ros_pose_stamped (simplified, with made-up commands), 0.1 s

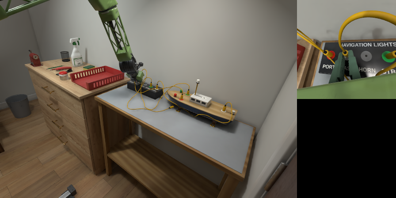R 1009 339 915, 56 45 -69, 62 -78 0, 12. Base. Camera 549 -621 1345, 43 77 -48, 88 -46 6
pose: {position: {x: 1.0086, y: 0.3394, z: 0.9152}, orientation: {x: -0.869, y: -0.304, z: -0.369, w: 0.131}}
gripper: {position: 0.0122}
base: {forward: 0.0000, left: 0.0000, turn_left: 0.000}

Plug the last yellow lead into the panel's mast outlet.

pose: {position: {x: 1.0092, y: 0.3393, z: 0.9016}, orientation: {x: -0.871, y: -0.304, z: -0.364, w: 0.129}}
gripper: {position: 0.0000}
base: {forward: 0.0001, left: 0.0001, turn_left: 0.000}
